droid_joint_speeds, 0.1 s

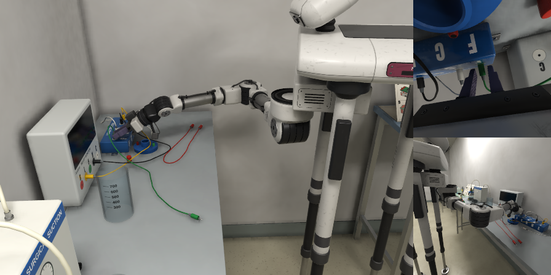R joints 68 88 -91 104 55 -35 -141, 906 -91 71, 84 22 -50, -25 97 1, 24. Torso joints 571. Base. Camera 254 1060 688, 21 -87 -45, -97 -23 -2

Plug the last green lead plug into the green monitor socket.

[0.24, 0.14, 0.11, 0.39, 0.11, -0.26, 0.18, 0.78, 0.000, 0.000, 0.000, 0.00]
